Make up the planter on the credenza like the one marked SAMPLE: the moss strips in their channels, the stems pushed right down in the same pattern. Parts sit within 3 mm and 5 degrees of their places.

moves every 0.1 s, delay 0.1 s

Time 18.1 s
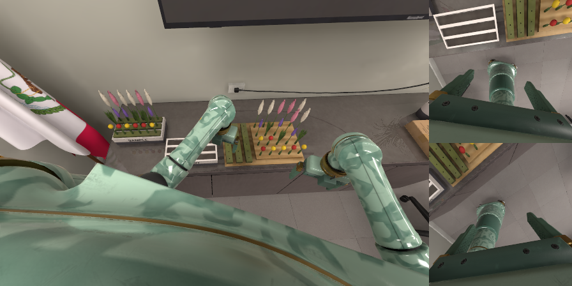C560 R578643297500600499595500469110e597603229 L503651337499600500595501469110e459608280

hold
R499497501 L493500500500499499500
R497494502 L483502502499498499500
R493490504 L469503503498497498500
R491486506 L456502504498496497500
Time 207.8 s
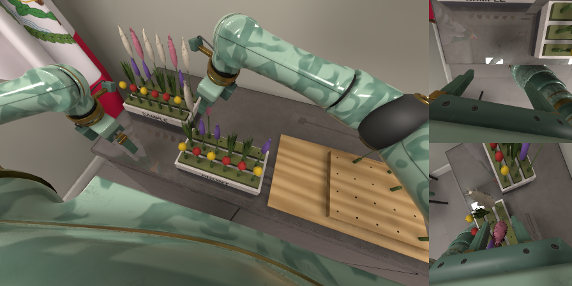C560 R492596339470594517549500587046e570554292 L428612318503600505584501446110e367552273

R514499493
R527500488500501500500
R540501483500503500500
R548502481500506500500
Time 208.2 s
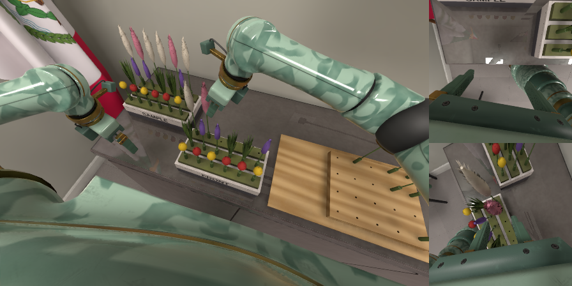C560 R501596335471594518551500586046e577555291 L428612318503600505584500446110e368552273

R552502481499510500500
R554501482499512500500
R554501483500514500500
R554501483500515500500e542501467
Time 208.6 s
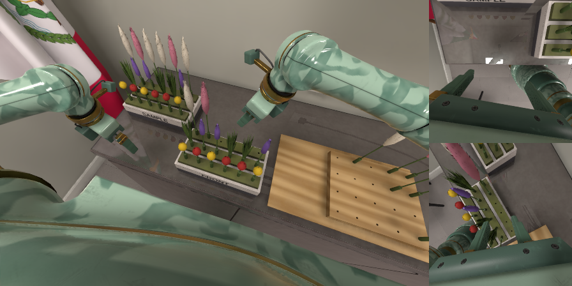C560 R523597328473594522563500578046e598555281 L428612318503600505584500446110e367552273

R555501482499515500500
R555502482499514500500
R553502483500514500500
R554502483500514500500
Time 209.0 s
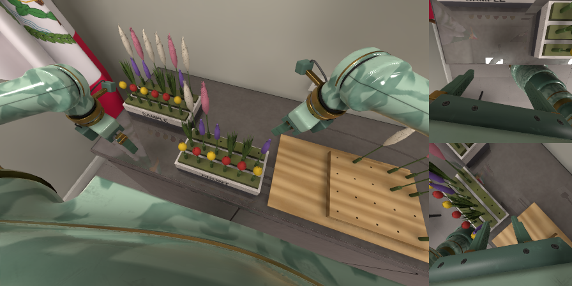C560 R547597320478594527579500562046e616555266 L428612318503600505584500446110e367552273

R555502483499514500500
R554502484499514500500
R554503485500514499500
R554504486500514499500
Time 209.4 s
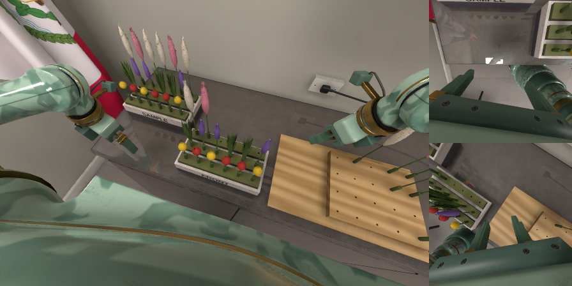C560 R571598313485594531590501543046e628552246 L428612318503600505584500446110e367552273

R554503488500515500500
R556504490500516500500
R556505491500516500500
R555506493499516500500
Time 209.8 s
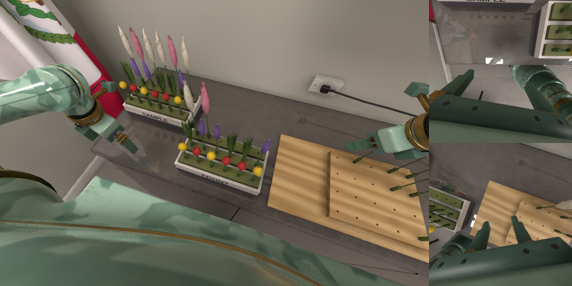C560 R596600308492594534598500521046e633548227 L428612318503600505584501446110e367552273

R556506495500516500500
R554508501500516500500
R552509508500515499500
R545511517500513499500
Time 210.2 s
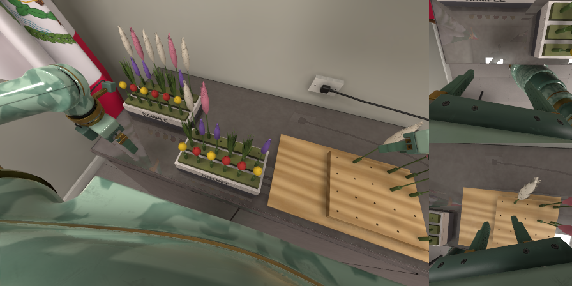C560 R620604308500594534600501497046e634545218 L428612318503600505584501446110e367552273

R533512526500510500500
R521511529500506500500
R508508525500503499500
R502505516
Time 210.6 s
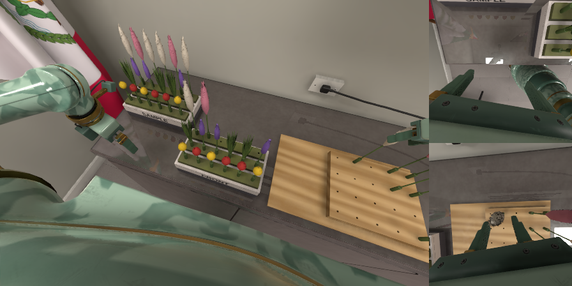C560 R633609318504594533599501484046e633549226 L428612318503600505584501446110e367552273

R499502507
hold
hold
hold
hold
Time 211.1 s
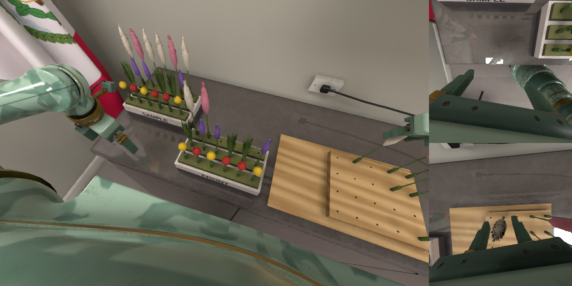C560 R633610321505594534599500484046e632551230 L428612318503600505584501446110e367552273

R500499500500500500470
hold
hold
hold
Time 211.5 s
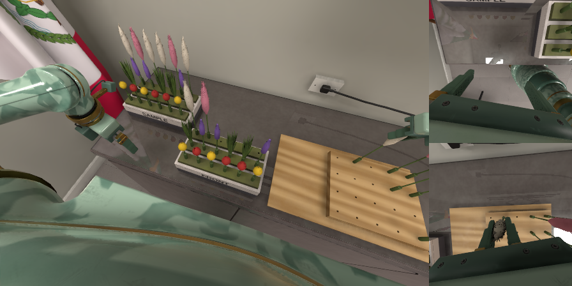C560 R633610321505594534599500484021e632551230 L428612318503600505584501446110e367552273

R500498500
R500491499
R499481499
R498470500
R495462500500498500500
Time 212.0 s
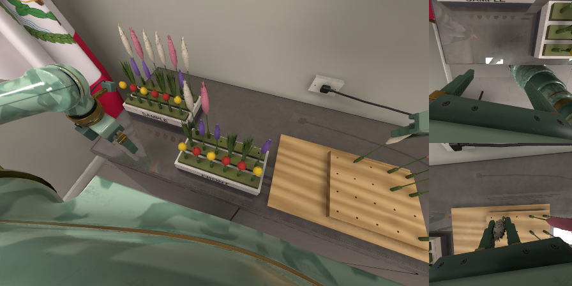C560 R633606321506594534599500483021e633550230 L428612318503600505584501446110e367552273

R484463502500494500500
R471470503500490500500
R459477505500486500500
R451483507500483500500
